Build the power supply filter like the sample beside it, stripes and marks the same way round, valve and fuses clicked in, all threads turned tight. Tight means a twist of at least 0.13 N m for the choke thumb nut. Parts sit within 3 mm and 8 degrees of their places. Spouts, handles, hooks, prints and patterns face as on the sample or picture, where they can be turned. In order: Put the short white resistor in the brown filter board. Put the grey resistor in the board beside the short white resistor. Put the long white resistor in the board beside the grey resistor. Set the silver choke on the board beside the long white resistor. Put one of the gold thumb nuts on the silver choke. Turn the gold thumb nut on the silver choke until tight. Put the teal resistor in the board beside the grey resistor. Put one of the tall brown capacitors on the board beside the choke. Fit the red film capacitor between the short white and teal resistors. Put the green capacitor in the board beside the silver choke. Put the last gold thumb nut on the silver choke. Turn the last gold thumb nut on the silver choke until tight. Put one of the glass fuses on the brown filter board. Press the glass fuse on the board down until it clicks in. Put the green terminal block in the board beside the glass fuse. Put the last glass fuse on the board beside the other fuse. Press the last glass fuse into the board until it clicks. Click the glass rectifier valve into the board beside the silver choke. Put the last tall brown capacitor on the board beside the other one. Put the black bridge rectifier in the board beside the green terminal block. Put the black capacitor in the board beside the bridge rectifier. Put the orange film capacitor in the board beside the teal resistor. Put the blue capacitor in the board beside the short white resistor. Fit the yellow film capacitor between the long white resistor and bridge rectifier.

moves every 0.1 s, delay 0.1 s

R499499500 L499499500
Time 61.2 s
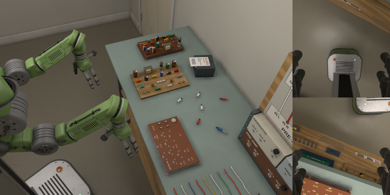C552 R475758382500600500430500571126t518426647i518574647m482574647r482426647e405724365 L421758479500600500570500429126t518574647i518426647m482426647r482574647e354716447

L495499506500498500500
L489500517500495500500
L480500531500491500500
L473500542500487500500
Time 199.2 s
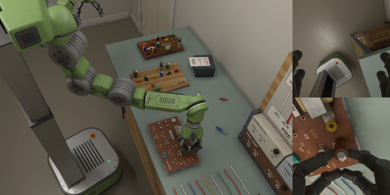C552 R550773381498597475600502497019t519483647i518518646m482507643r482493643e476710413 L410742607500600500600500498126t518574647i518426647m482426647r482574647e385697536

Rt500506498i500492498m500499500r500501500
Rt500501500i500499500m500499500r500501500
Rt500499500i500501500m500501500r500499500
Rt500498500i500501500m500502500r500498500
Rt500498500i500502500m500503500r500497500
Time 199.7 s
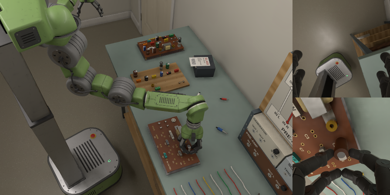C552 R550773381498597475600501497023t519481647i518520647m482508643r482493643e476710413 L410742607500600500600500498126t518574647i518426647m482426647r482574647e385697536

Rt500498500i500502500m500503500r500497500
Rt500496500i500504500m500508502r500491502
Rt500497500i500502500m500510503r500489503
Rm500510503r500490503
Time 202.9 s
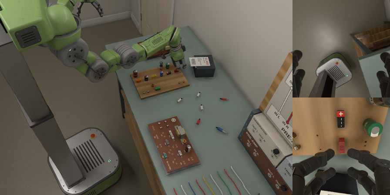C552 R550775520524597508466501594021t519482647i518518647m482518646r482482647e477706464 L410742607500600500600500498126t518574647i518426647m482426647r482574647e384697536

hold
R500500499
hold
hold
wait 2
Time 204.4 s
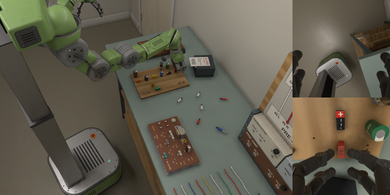C552 R550780520523597509465500594021t519482647i518518647m482518646r482482647e478707464 L410742607500600500600500498126t518574647i518426647m482426647r482574647e384697536

hold
hold
Rt500503500i500497500m500498500r500503500
Rt500505500i500495500m500496500r500505500
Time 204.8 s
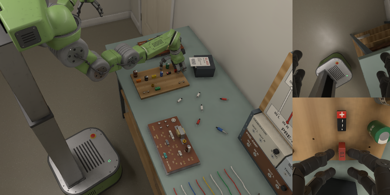C552 R551781520524597509464500593020t519482647i518518647m482518646r482482647e478707464 L410742607500600500600500498126t518574647i518426647m482426647r482574647e384697536

R499499499t500505500i500495500m500496500r500505500
Rt500505500i500495500m500496500r500505500
Rt500505500i500495500m500496500r500505500
Rt500505500i500495500m500496500r500505500
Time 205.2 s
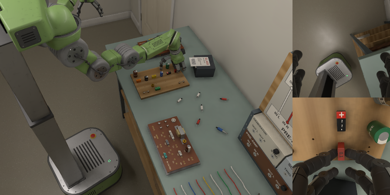C552 R550781520524597509464500593009t519488647i518513647m482514646r482488647e478707464 L410742607500600500600500498126t518574647i518426647m482426647r482574647e384697536

Rt500500499i500500499m500496501r500505500
Rt500499499m500496500r500506500
Rm500495500
Rt500501500i500499500r500501500
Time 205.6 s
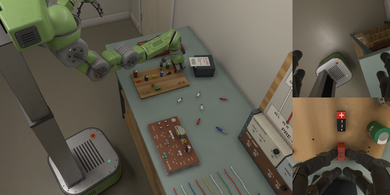C552 R550781520524597509464500593010t519488647i518513647m482509647r482494647e478707464 L410742607500600500600500498126t518574647i518426647m482426647r482574647e384697536

Rt500505498i500494498m500495497r500505497
Rt500508497i500489496m500490495r500510495
Rt500509496i500486494m500488494r500513493
hold
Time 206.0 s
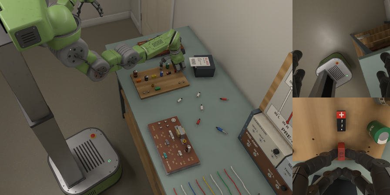C552 R550781520524597509464500593007t519489646i518512646m482507646r482495646e478707464 L410742607500600500600500498126t518574647i518426647m482426647r482574647e384697536

hold
R499488497501501500500
R498478492501503500500
R496476472500509500500
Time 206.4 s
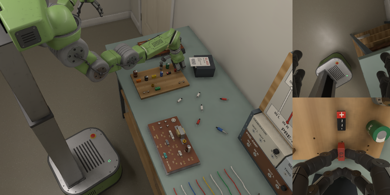C552 R551778520524597509465500594006t519489646i518512646m482507646r482496646e477707464 L410742607500600500600500498126t518574647i518426647m482426647r482574647e384697536

R493483451500515500500e484514473
R491490436500520500500e479520466
R490494429500523501500
R491497427499523501500
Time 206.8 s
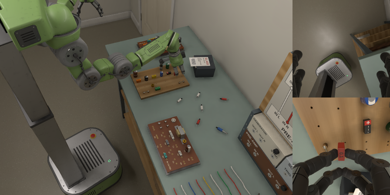C552 R548771500526596504486499599006t519489646i518512646m482507646r482496646e470712453 L410742607500600500600500498126t518574647i518426647m482426647r482574647e384697536

R491497428499523501500
R491497429499523500500
R491497429499524500500
R491497428499524500500
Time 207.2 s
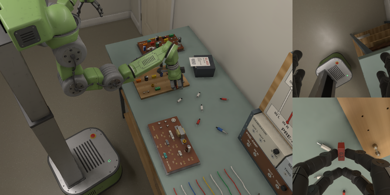C552 R544770471526597496518499598006t519489646i518512646m482507646r482496646e461717440 L410742607500600500600500498126t518574647i518426647m482426647r482574647e384697536

R491496428499524501500
R490497428499523501500
R490497428499523500500
R491497428499524500500
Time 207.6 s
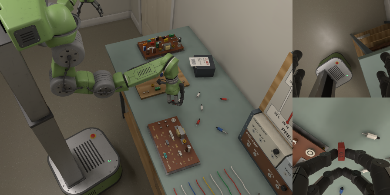C552 R541768442522597488548500587006t519489646i518512646m482507646r482496646e454718430 L410742607500600500600500498126t518574647i518426647m482426647r482574647e384697536

R491496428499524500500
R491497428499524501500
R490497428499523501500
R491498428499523500500
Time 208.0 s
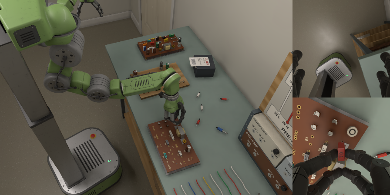C552 R537767413517597481574500567006t519489646i518512646m482507646r482496646e450717424 L410742607500600500600500498126t518574647i518426647m482426647r482574647e385697536

R491499430499523500500
R492504438499521500500
R493509448499517500500
R495514465499511500500
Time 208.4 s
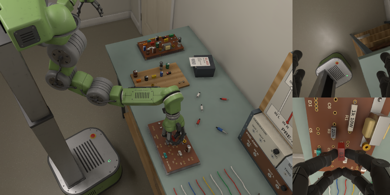C552 R534768387510597477591500542006t519489646i518512646m482507646r482496646e452716419 L410742607500600500600500498126t518574647i518426647m482426647r482574647e385697536

R497517480499506500500
R499514491499503500500
R499509495
hold
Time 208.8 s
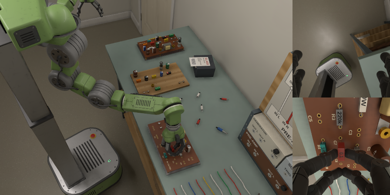C552 R533773379508597476594501534006t519489646i518512646m482507646r482496646e454718416 L410742607500600500600500498126t518574647i518426647m482426647r482574647e385697536

hold
hold
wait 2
R499500501
hold
